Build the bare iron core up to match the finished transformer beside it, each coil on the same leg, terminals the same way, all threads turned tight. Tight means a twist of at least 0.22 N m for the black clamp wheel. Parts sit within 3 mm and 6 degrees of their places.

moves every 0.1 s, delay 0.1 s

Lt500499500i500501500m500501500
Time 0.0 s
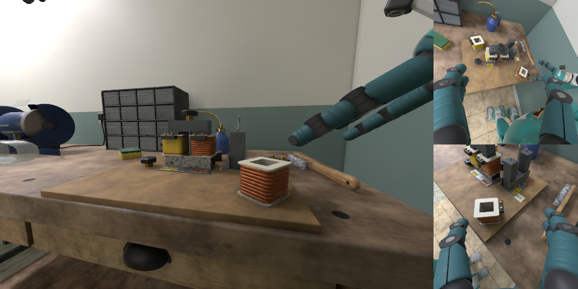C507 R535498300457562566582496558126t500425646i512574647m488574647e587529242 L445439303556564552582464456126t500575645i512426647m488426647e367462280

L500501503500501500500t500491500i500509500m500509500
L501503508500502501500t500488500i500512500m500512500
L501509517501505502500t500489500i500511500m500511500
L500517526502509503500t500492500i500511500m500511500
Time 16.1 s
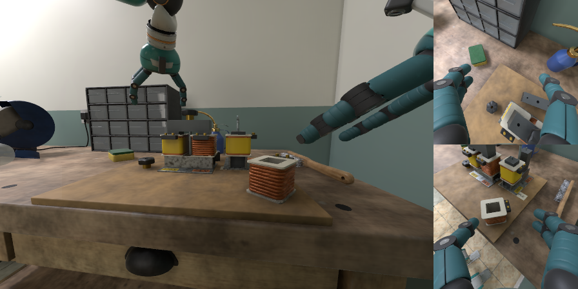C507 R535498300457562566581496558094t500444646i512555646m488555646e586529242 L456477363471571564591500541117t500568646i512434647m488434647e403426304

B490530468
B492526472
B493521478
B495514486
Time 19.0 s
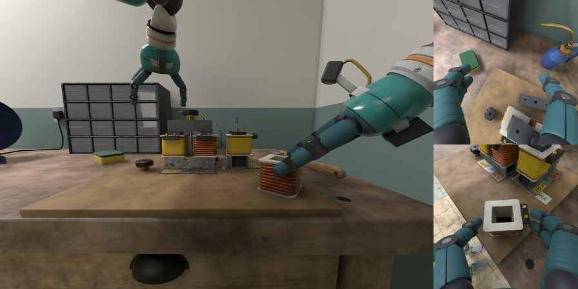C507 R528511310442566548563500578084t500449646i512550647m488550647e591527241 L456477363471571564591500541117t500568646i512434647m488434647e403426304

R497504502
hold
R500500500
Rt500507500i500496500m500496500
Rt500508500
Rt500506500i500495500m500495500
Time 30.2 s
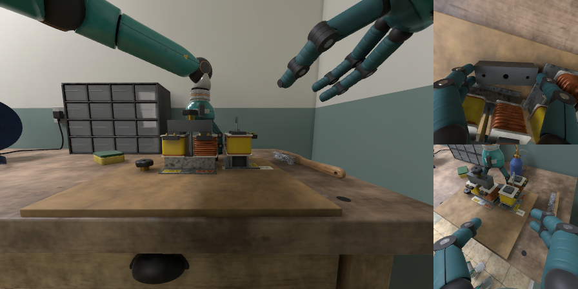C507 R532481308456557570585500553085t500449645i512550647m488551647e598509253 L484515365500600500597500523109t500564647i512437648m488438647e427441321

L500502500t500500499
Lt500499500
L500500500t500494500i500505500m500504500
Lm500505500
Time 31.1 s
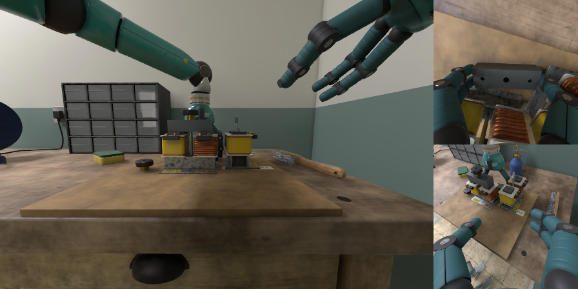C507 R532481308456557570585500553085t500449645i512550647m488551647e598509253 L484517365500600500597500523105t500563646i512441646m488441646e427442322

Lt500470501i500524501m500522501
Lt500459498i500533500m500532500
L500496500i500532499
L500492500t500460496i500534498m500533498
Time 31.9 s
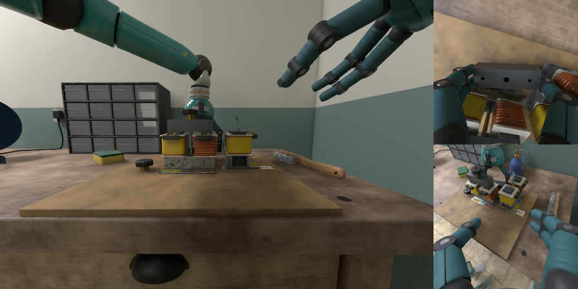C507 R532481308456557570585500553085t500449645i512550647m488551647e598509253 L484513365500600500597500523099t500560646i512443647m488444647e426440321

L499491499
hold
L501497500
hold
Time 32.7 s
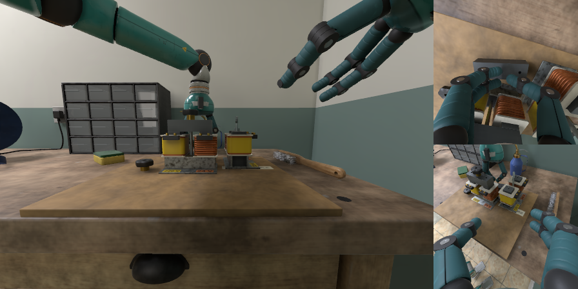C507 R532481308456557570585500553085t500449645i512550647m488551647e598509253 L484509365500600500597500523000t500505636i512491640m488490640e426439320

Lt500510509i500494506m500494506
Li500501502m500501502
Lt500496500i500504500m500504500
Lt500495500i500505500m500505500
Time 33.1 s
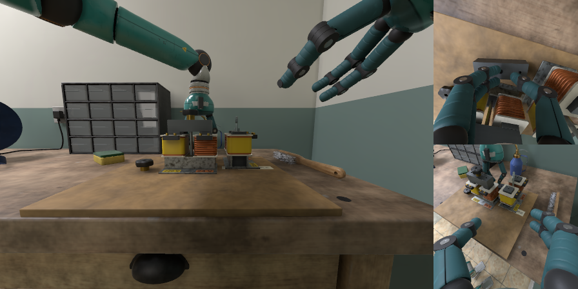C507 R532481308456557570585500553085t500449645i512550647m488551647e598509253 L484509365500600500597500523015t500516646i512484647m488483647e426439320

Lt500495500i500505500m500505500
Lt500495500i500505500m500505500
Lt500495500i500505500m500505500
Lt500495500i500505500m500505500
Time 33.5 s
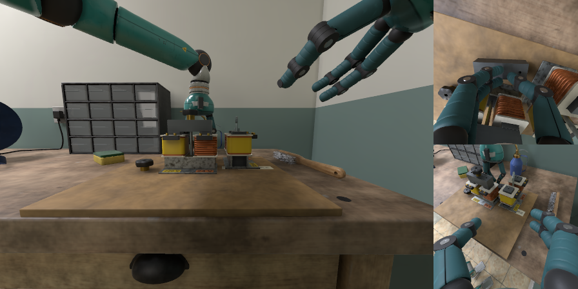C507 R532481308456557570585500553085t500449645i512550647m488551647e598509253 L484509365500600500597500523004t500510645i512489647m488489647e426439320

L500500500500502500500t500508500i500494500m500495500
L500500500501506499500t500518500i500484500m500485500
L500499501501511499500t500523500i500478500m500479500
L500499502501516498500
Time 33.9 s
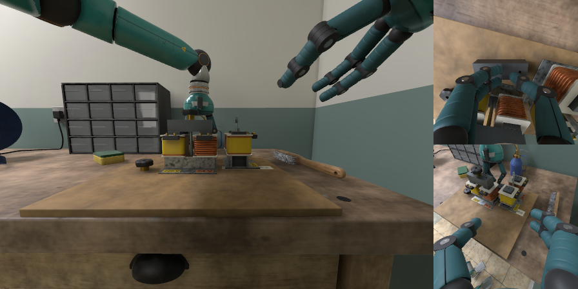C507 R532481308456557570585500553085t500449645i512550647m488551647e598509253 L484509365501600501598499517019t500519646i512482647m488483647e426439320

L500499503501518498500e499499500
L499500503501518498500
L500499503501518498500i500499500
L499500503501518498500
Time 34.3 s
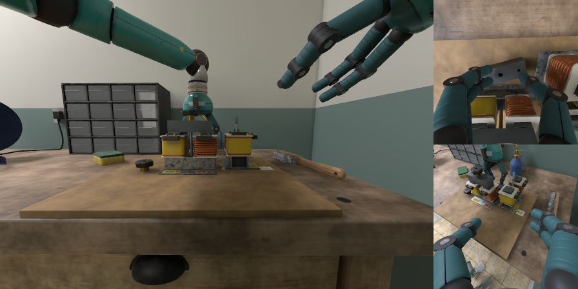C507 R532481308456557570585500553085t500449645i512550647m488551647e598509253 L484509366503600502600497494044t500531646i512470647m488470647e424439320

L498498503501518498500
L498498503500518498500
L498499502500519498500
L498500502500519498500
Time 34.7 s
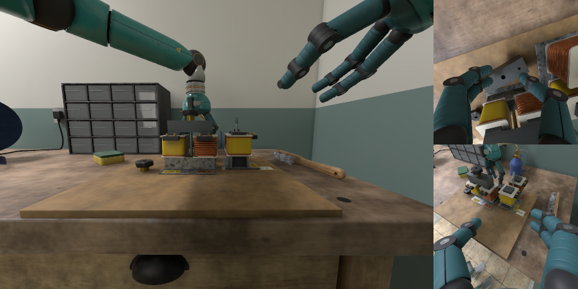C507 R532481308456557570585500553085t500449645i512550647m488551647e598509253 L483508367506600502594494467045t500532646i512469647m488470647e423441320

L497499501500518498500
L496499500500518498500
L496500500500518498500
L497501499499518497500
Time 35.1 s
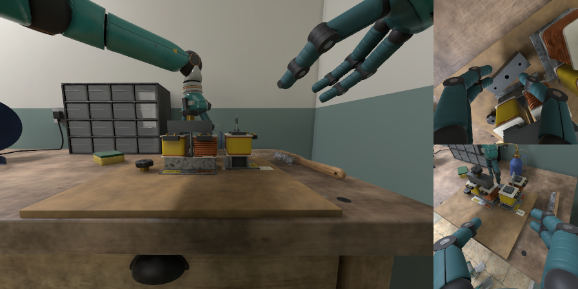C507 R532481308456557570585500553085t500449645i512550647m488551647e598509252 L482508368509600500581492442045t500532646i512469647m488470647e421443320

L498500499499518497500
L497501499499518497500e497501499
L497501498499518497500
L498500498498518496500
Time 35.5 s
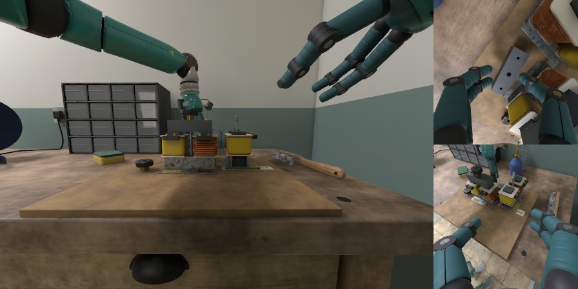C507 R532481308456557570585500553085t500449645i512550647m488551647e598509253 L481508367513599495559488420045t500532646i512469647m488470647e419444320

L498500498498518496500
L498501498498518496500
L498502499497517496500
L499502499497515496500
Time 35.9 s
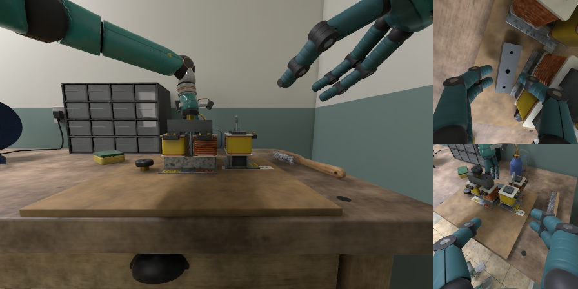C507 R532481308456557570585500553085t500449645i512550647m488551647e598509253 L480508366517598488535483408045t500532646i512469647m488470647e418446321

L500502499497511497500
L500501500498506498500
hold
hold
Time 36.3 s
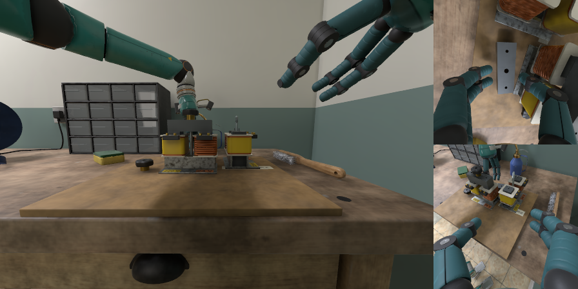C507 R532481308456557570585500553085t500449645i512550647m488551647e598509253 L480509366518597483521479405045t500532646i512469647m488470647e419448322

L500505499500499501500
L500510499500498501500
L500513498
L500513498500499500500
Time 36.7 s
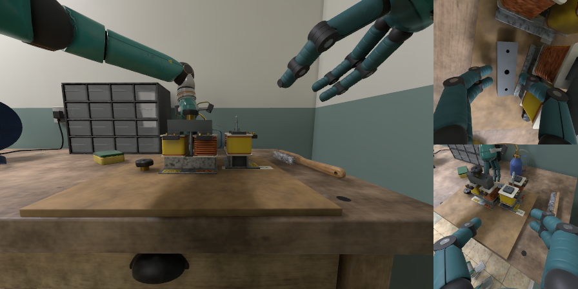C507 R532481308456557570585500553085t500449645i512550647m488551647e598509253 L480512366518597483523479405045t500532646i512469647m488470647e419449322

L501512498500499500500
L501510498
L501506499
L500502500
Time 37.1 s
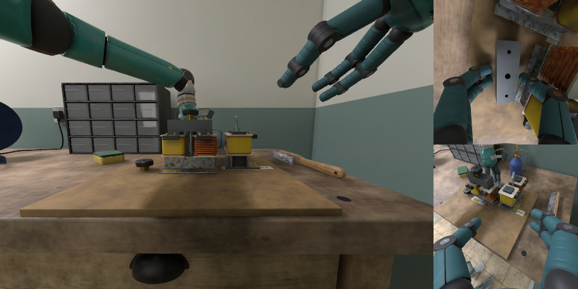C507 R532481308456557570585500553085t500449645i512550647m488551647e598509253 L480516365518597483524479405045t500532646i512469647m488470647e419451322

hold
Lt500495500i500505500m500505500
hold
Lt500495500i500505500m500505500
Lt500499500i500505500m500505500
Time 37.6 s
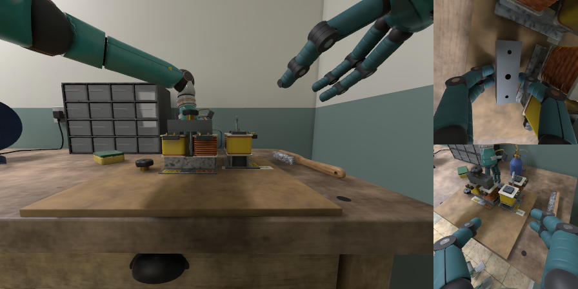C507 R532481308456557570585500553085t500449645i512550647m488551647e598509253 L480517365518597483524479405037t500528646i512473647m488474647e419451322

Li500505500m500505500
Li500505500m500501500
Lt500492498i500505499m500505499
Lt500478492i500514495m500514495
Lt500467485i500523490m500524490
Lt500465483i500526489m500526489
L500497501m500526489
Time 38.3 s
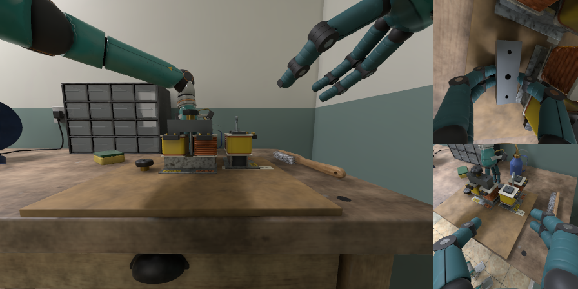C507 R532481308456557570585500553085t500449645i512550647m488551647e598509253 L480517365518597483524479405031t500526645i512477646m488477646e418451322

L499493503
L499488505t500467484i500526489
L499484506m500527489
L500483505e504492499
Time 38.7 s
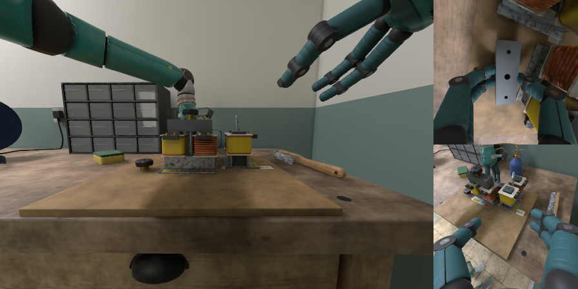C507 R532481308456557570585500553085t500449645i512550647m488551647e598509253 L480516365518597483524479405030t500525644i512477647m488477646e419451322

L499483505e504492499
L499486504e503495500
Re503498500 Le501498500
hold
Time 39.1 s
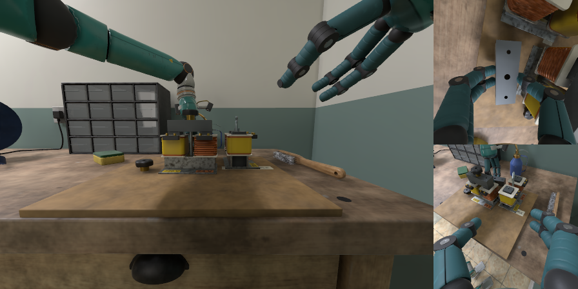C507 R532481308456557570585500553085t500449645i512550647m488551647e598509253 L479509368518597483524479405030t500524644i512477647m488477646e421448322

hold
hold
L500492500500495500500
L501485500501490500500
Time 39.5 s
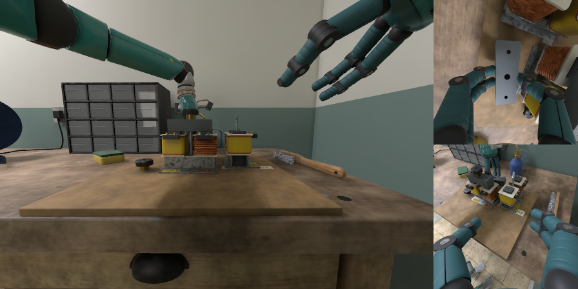C507 R532480308456557570585500553085t500449645i512550647m488551647e598508253 L479509368518597483524479405030t500524644i512477647m488477646e421448322

L505479500501486500500
L508478500501484500500
L511477500501482500500
L512478500500482500500
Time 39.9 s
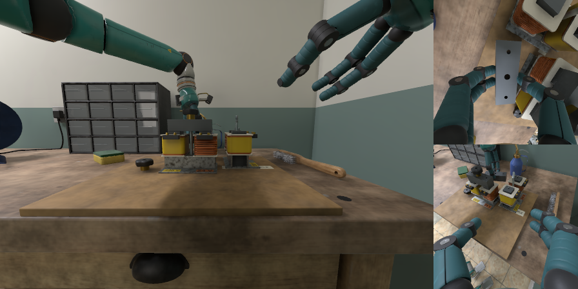C507 R532480308456557570585500553085t500449645i512550647m488551647e598508253 L481503368520597487539480410030t500524644i512477647m488477646e420445321

L514479498500482500500
L515480497501482500500
L516481496501482500500
L516481495501482500500e506486497
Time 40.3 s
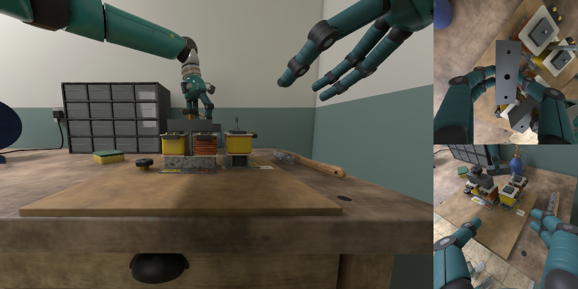C507 R532481308456557570585500553085t500449645i512550647m488551647e598508253 L487494368523597494564480426030t500524644i512477647m488477646e421441320

L517482494501481500500e507484496
L517481494501481500500
L516483493501482501500
L517482493501482500500
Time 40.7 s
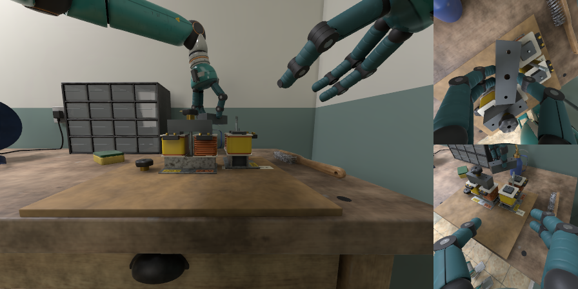C507 R532481308456557570585500553085t500449645i512550647m488551647e598509252 L494488366524597501580481444030t500524644i512477647m488477646e424435318

L518484492501482500500
L518485491501482501500
L518485490501481501500
L517486488501481500500
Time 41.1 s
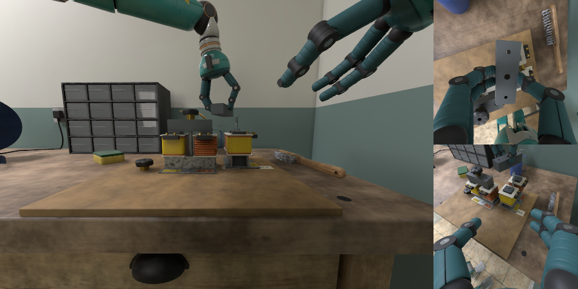C507 R532481308456557570585500553085t500449645i512550647m488551647e598508253 L502481363521597509594482470030t500524644i512477647m488477646e429430317

L517490486501482500500
L516495486500483501500t500468485i500527488
L511501489500488500500
L504506493500495500500
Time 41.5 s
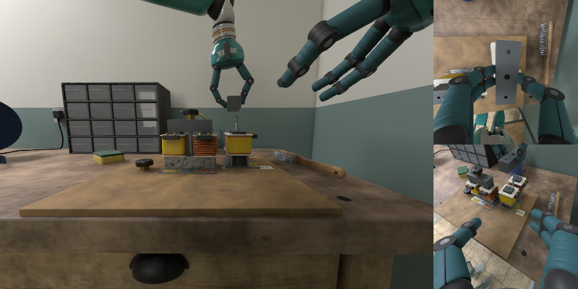C507 R532481308456557570585500553085t500449645i512550647m488551647e598508253 L510478358517597515598483497030t500525644i512477646m488477646e434426316

L500504497
hold
hold
hold
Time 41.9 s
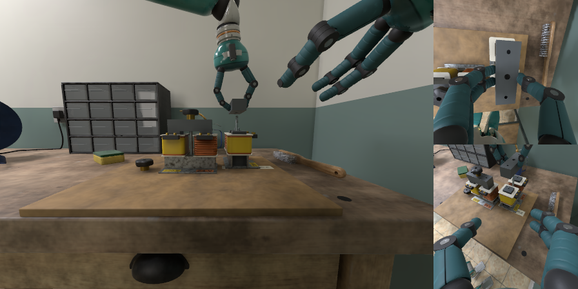C507 R532481308456557570585500553085t500449645i512550647m488551647e598508253 L511480356517597515599483501030t500525644i512477646m488477646e434426316

hold
L500501500
L501503501500499499500e501499500
L501504501e500500500
L500503500
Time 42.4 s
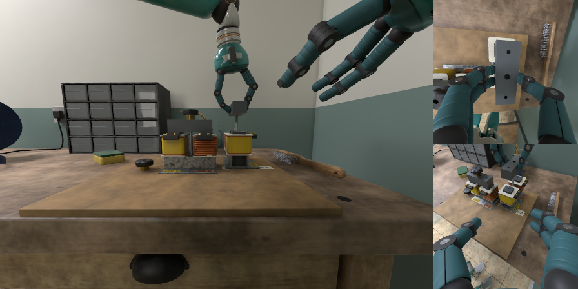C507 R532481308456557570585500553085t500449645i512550647m488551647e598509252 L511482357517597515598482502030t500525644i512477646m488477646e435426316

L499505499
L499506499
L500511499
L500515500
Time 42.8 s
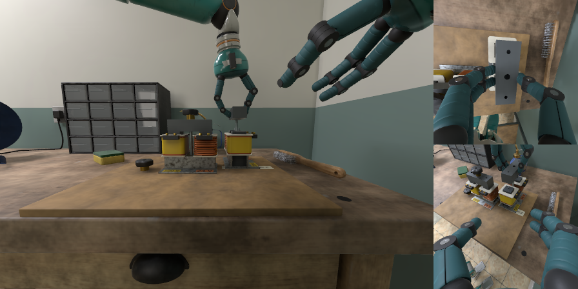C507 R532481308456557570585500553085t500449645i512550647m488551647e598508253 L511486357517597515598482502030t500525644i512477646m488477646e434427316

L500513500
L499508499
L500504499
L500504499
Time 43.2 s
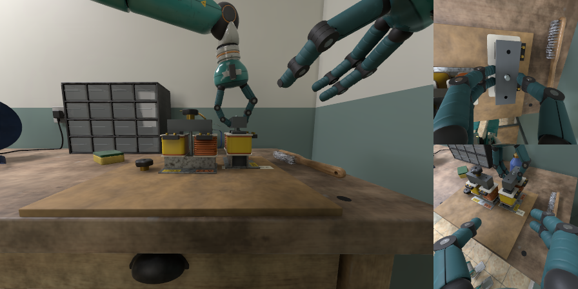C507 R532481308456557570585500553085t500449645i512550647m488551647e598509252 L511491357517597515598482502030t500525644i512477646m488477646e434429318

L500503499
L500501500
L500499500
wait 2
L500501500t500483494i500515495m500514495
Lt500500501i500501500m500501500
L500500499t500501500i500499500m500499500
Lt500503500i500498500m500498500
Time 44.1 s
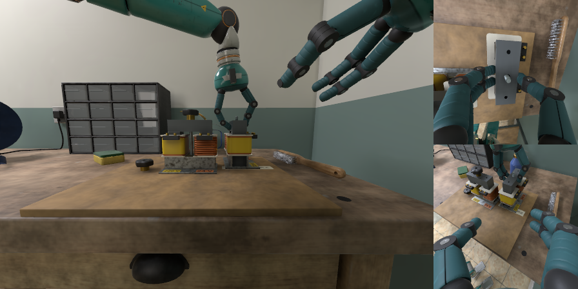C507 R532481308456557570585500553085t500449645i512550647m488551647e598509253 L512493357518597515598482502033t500526645i512476647m488475647e434430318

Lt500503500i500497500m500497500
Lt500505500i500494500m500495500
Li500494500m500495500
Li500496500
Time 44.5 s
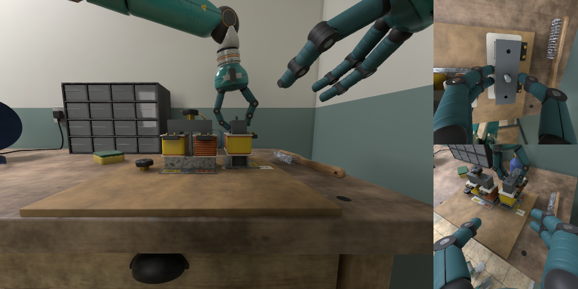C507 R532481308456557570585500553085t500449645i512550647m488551647e598509253 L512493357518597515598482502041t500530645i512472647m488472647e434430318

L499498500
L497492500500497501500
L491484503499493501500t500504501i500496500m500496500e499490495
L481478509498489502500
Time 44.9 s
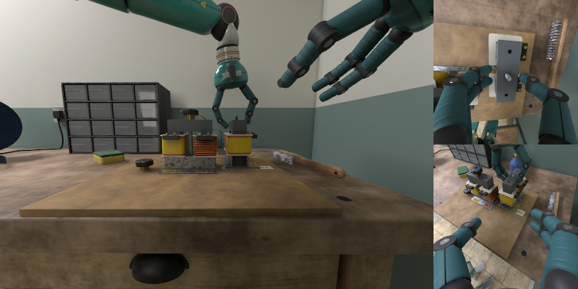C507 R532481308456557570585500553085t500449645i512550647m488551647e598509253 L511491357516597516598483505046t500532645i512469647m488469647e434430318

L470475515498486502500
L461477517497484502500
L455481515497482502500
L451487510497482503500
